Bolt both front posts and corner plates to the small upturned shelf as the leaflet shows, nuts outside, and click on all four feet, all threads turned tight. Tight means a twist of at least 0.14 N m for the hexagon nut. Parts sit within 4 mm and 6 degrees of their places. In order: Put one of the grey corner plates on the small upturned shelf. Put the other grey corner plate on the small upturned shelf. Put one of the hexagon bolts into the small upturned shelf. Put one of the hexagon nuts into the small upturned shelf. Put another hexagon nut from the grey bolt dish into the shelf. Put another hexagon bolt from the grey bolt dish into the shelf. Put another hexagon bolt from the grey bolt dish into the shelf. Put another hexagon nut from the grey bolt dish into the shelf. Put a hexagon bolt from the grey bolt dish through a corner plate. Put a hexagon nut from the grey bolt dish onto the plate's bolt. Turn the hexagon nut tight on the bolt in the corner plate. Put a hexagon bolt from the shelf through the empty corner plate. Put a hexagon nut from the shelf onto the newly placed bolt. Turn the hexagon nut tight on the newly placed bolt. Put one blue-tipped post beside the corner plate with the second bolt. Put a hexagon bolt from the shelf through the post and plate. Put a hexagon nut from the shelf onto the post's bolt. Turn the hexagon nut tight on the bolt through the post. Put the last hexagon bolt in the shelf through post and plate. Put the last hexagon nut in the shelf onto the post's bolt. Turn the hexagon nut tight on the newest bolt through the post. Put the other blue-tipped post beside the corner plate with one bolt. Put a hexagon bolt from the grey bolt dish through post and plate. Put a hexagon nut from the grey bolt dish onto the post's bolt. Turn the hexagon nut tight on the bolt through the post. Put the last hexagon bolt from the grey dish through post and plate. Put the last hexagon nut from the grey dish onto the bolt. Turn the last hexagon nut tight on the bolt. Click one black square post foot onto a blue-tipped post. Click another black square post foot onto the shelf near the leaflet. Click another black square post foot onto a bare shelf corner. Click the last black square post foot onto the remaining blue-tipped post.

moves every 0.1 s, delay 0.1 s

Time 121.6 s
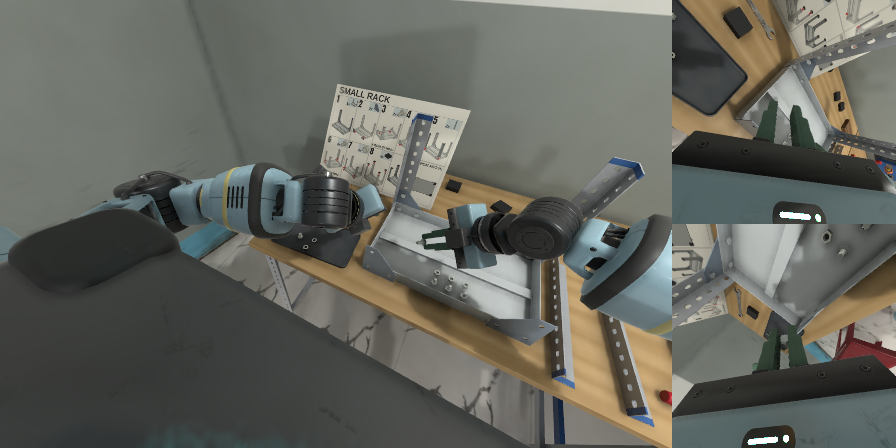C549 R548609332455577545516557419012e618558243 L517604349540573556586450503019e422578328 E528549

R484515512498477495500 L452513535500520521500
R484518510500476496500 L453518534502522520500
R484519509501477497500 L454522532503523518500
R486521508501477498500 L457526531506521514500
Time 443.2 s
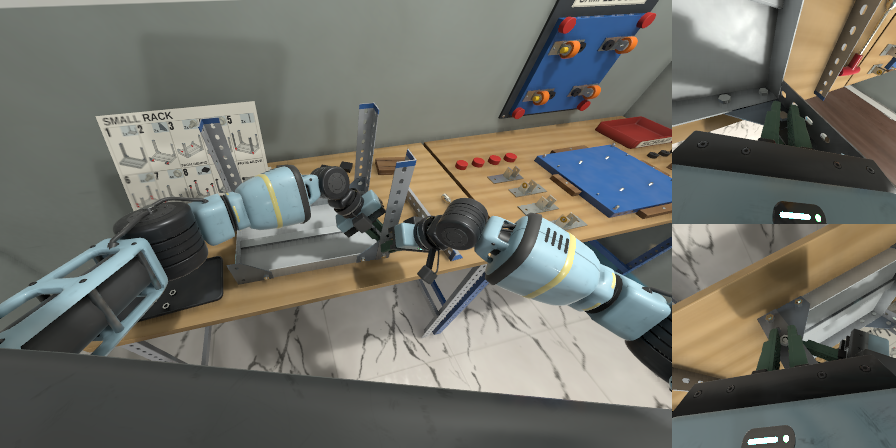C549 R530627340449579534414452482012e613585270 L531629348564576489577438517012e436575306 E505549

R499498499497501517500
R499500499500500497510
R500502499504500477506
R502502500508500462500
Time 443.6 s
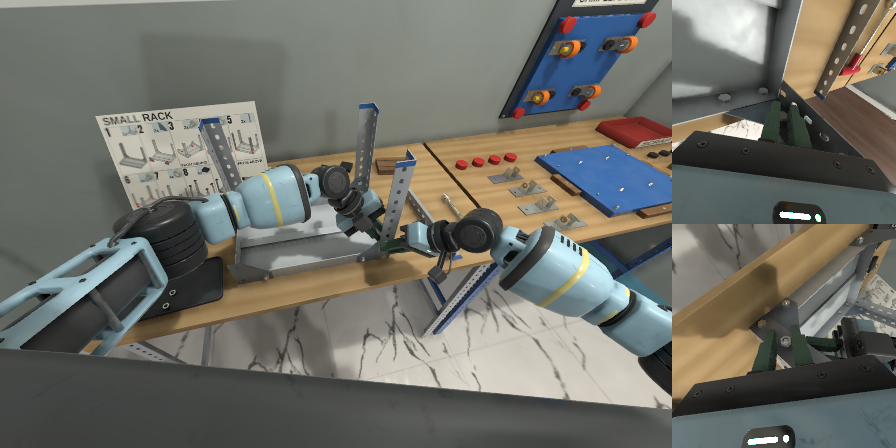C549 R530627340438572532422440484022e616588264 L531628348563577489577438517012e436575306 E505549

R503501502510500451500
R504500503511500448500
R504498502510500452500e453485541
R503498500508500464500
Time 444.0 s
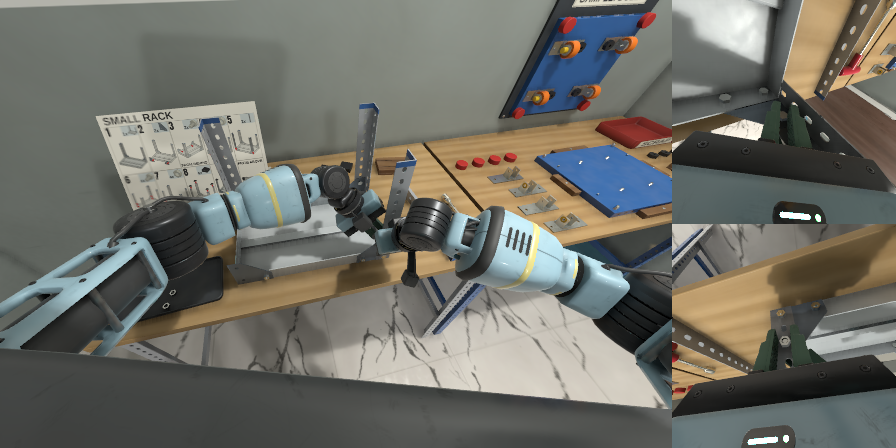C549 R531628340497590544402506480018e605582279 L531628348564576489577438517012e437575306 E505549

R502499500504500481500
R501500500499501502482
R499502499495500522500
R498503498491500538500
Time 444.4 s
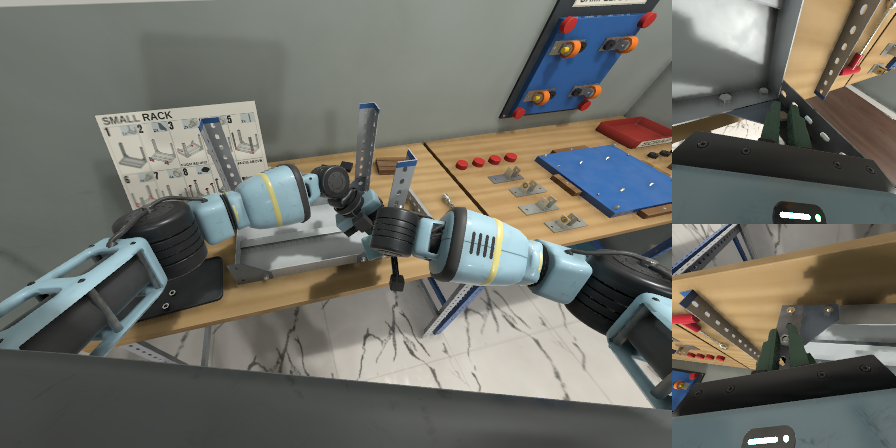C549 R532627340511587547404523481013e596579285 L531628347564576489577438517012e437575306 E505549

R496502498489500549500e547512460
R496500498489500552500
R496499498490500548500
R497498499492500536500e512519471
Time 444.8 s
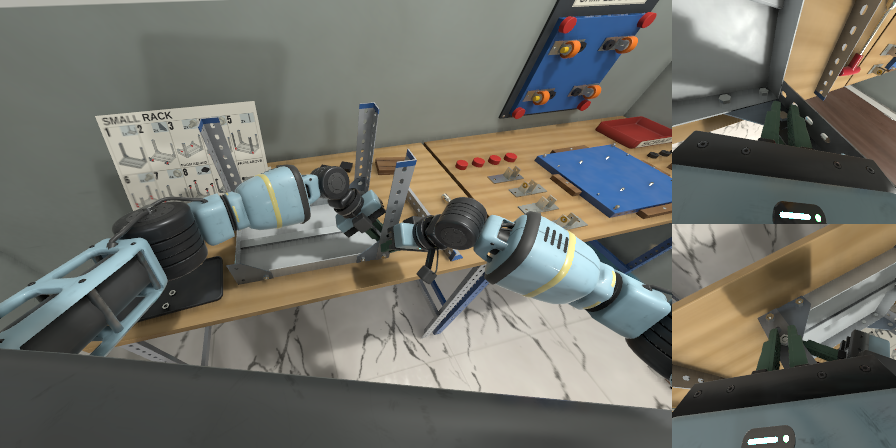C549 R531627340450580534413454482012e613584270 L531628347564576489577438517012e436575306 E505549

R498498499496501518500
R499500499500501498510
R500502499504500478506
R502502500508499462500
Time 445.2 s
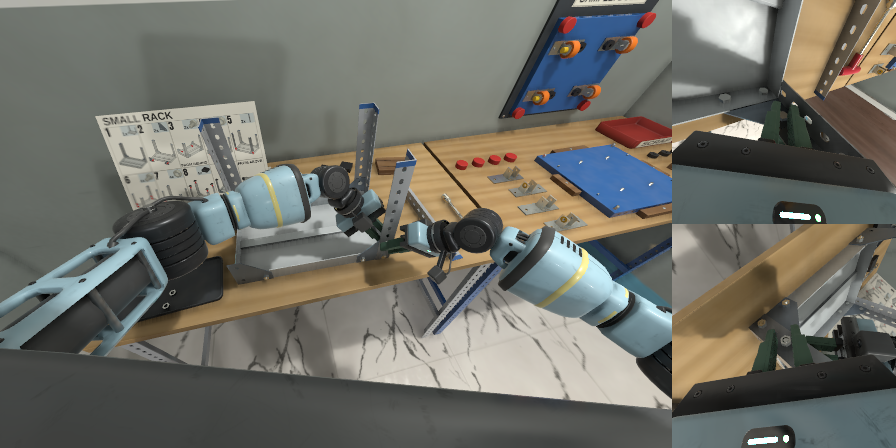C549 R530627340438572532422440484022e616589264 L531628348564576489577438517012e436575306 E505549

R503502502510500451500
R504500502511500448500
R504498502510500452500
R503498501508501463500
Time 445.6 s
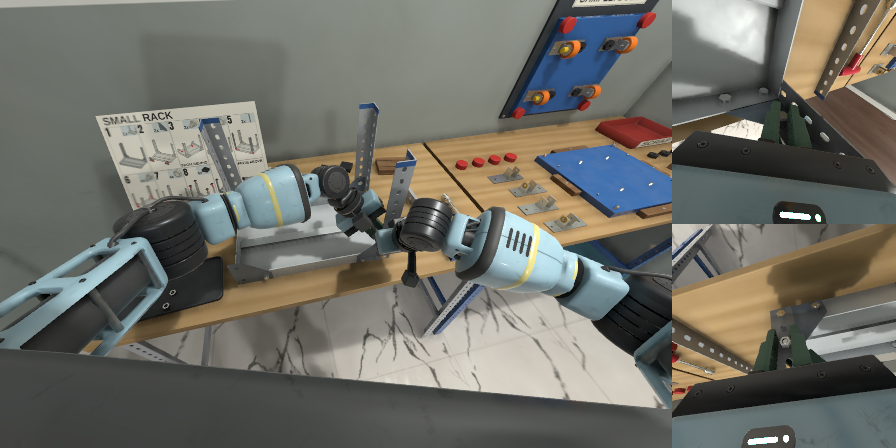C549 R532628340496590544402506479018e605582278 L531628348564576489577438517012e437575306 E505549

R501499500504501481500
R500500499499500502482e503498500
R500502499495500522500e527502485
R498502499491500538500
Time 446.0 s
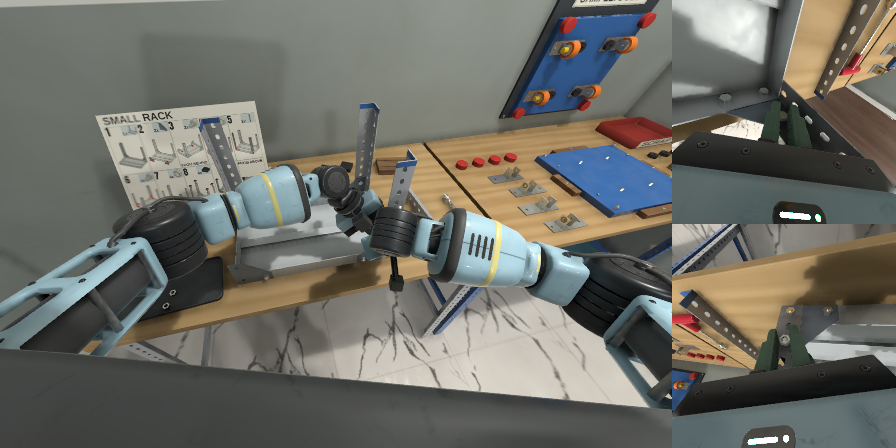C549 R532628340512587547405523481013e596580285 L531628348564576489577438517012e437575306 E505549

R496502498489499549500
R496500498489500552500
R496499498490500548500
R497498499493501536500
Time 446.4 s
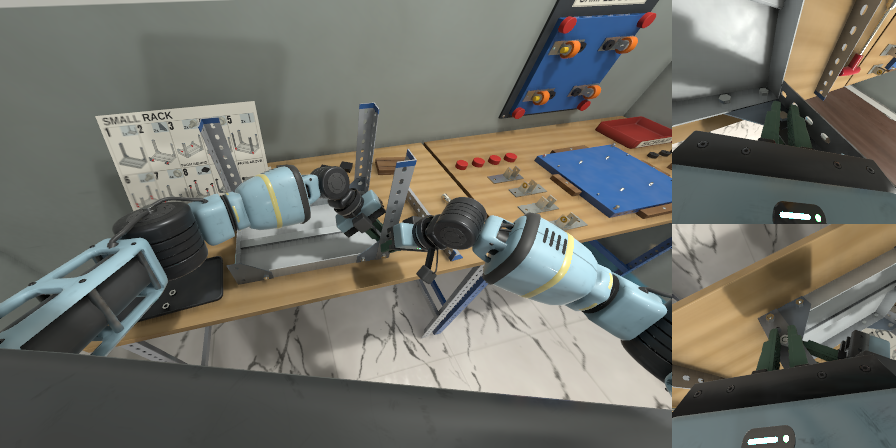C549 R531627340450580534413454482012e613585270 L531629348564576490577438517012e436575306 E505549

R498498499496501519500
R499500499500500500510
R500502499504500479506
R502502500507500463500
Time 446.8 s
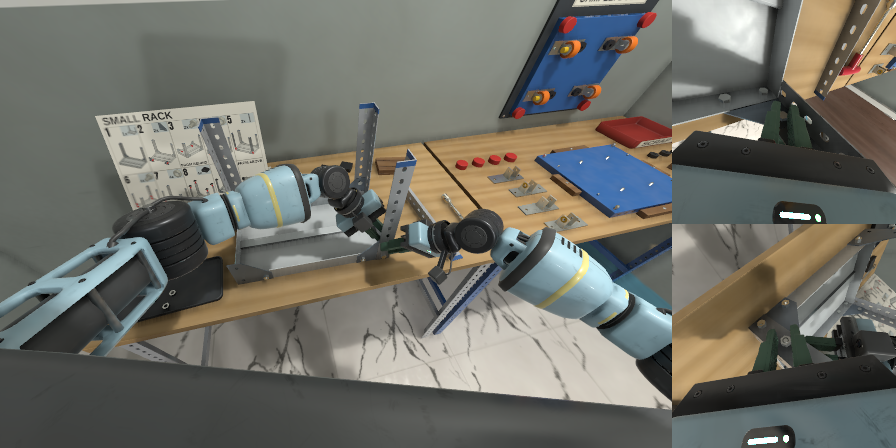C549 R530627340437571532423439484022e616589263 L531628348563576489577438517012e436575306 E505549

R503501502510500452500e472479541
R504501502511500448500
R504498502510500451500
R503498501508501462500
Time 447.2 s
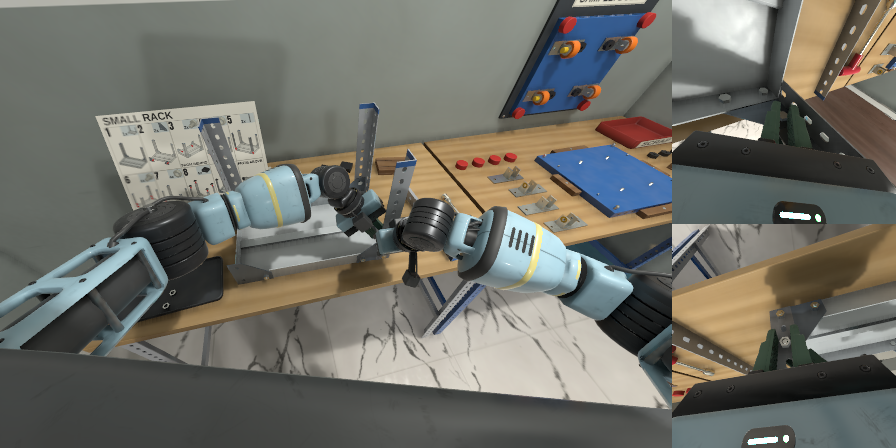C549 R531628340495590544402505479018e606582278 L531628348564576489577438517012e437575306 E505549

R502498501504501479500
R501500499501500493500
hold
hold
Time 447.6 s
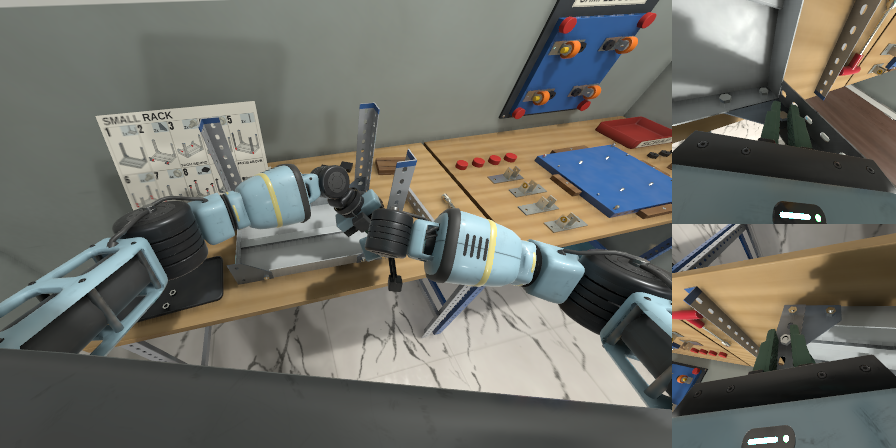C549 R532627340519585549407531481018e594580286 L531628348564576489577438517012e436575306 E505549

hold
R499501500496500517482
R498502499492500534500e539506475
R498502498490500547500
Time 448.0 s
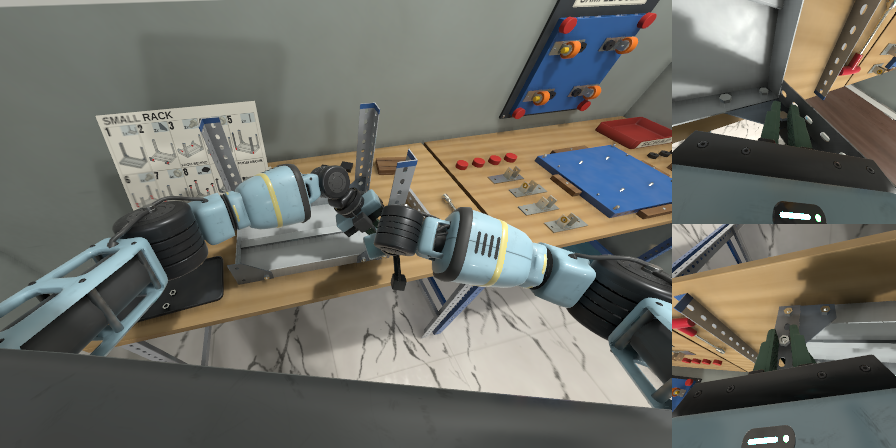C549 R532628340505589546403515480013e598581284 L531628348564576489577438517012e437575306 E505549

R496500498489500552500
R496499498490500549500
R497498498491500542500
R498498499495501526500
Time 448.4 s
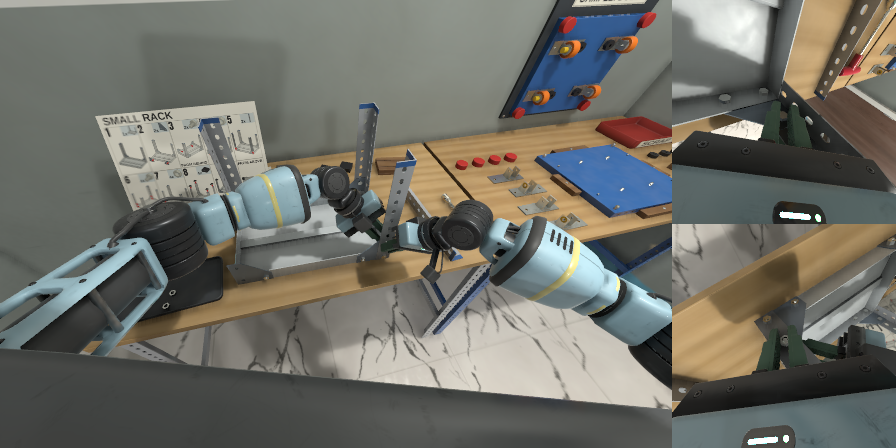C549 R530627340443576533418446482012e614586268 L531629348564576489577438517012e436575306 E505549

R500499499498501508510
R500500499502500486506
R501502500506500469500
R502502501510500455500
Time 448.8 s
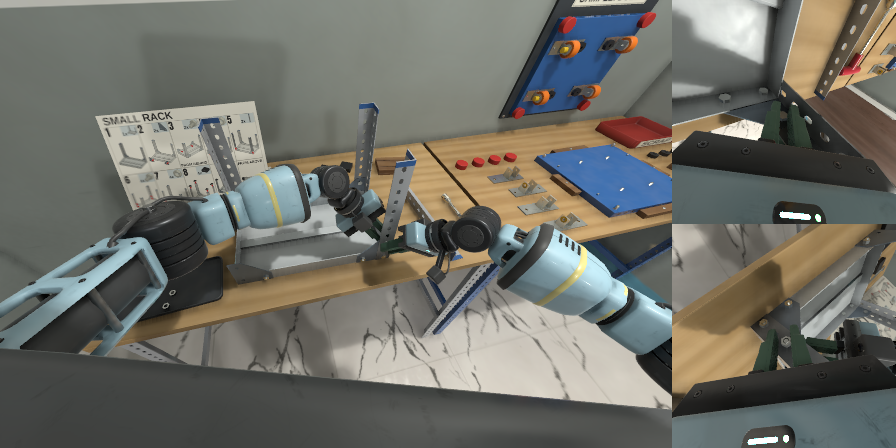C549 R530627340443575533418445483018e616588265 L531628348563577489577438517012e436575306 E505549

R504502502511500448500e463481544
R504498503511500450500e455482544
R504497502509500456500e454487536
R503498500506501472500e468493521
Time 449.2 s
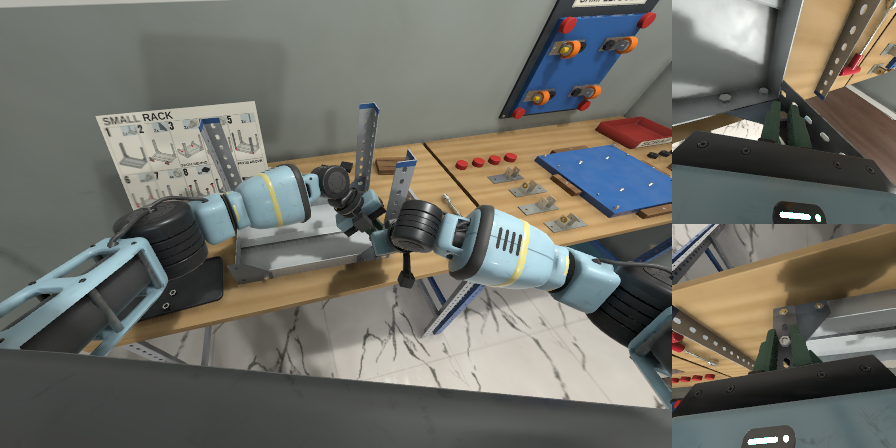C549 R532628340503589546403514480018e603580281 L531628348564576489577438517012e437575306 E505549

R501499500502501491482
R500501499497500513500
R499503499493500531500
R497503498489499544500
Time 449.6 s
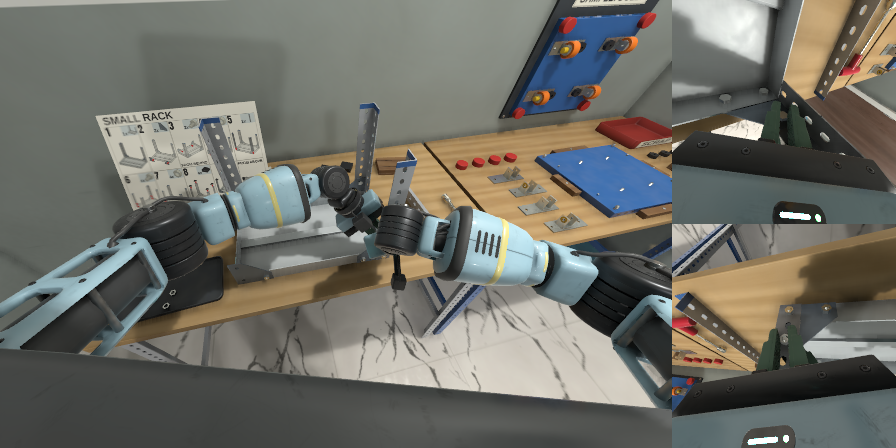C549 R532627341506588547403516481012e598579285 L531628348564576489577438517012e437575306 E505549

R496502497488499552500
R496500497489500551500e535515459
R496499498491501544500e520518467
R498499499494501526500e507515480
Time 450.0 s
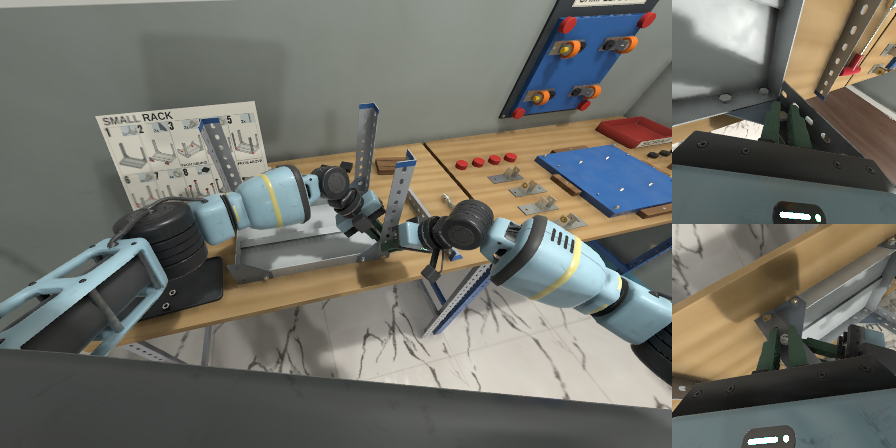C549 R530627340444576533418446482012e615585268 L531629348564576489577438517012e436575306 E505549

R499500499498501508510
R499501499502500487506
R501503499506499469500
R502501501509499455500
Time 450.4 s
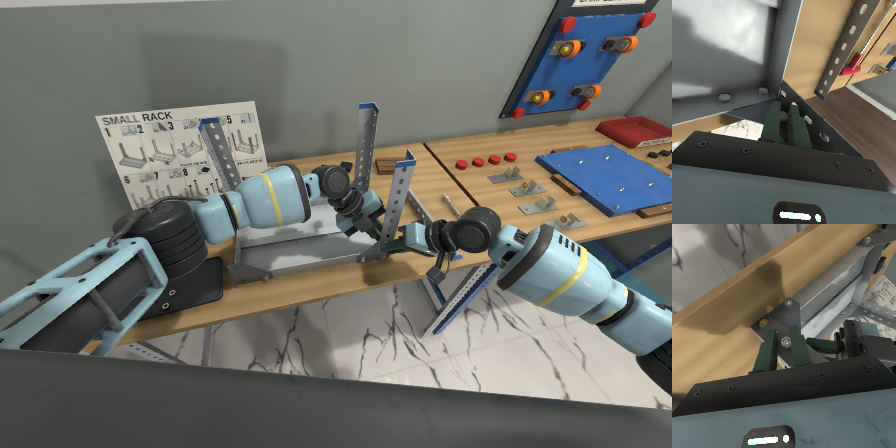C549 R530627340443575533418445483018e616588264 L531628348563577489577438517012e436575306 E505549

R504501502511501448500
R504499503511501450500
R504498502509501456500
R502498500506500472500
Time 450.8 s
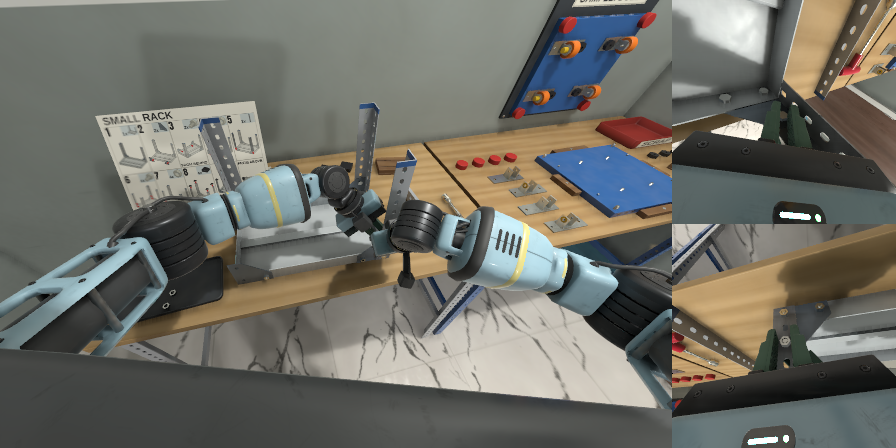C549 R532628340504589546403514480018e603582280 L531628348564576489577438517012e437575306 E505549

R501499500502500491482
R501501499496500513500e516500492
R498502499493500531500
R497503498490500545500
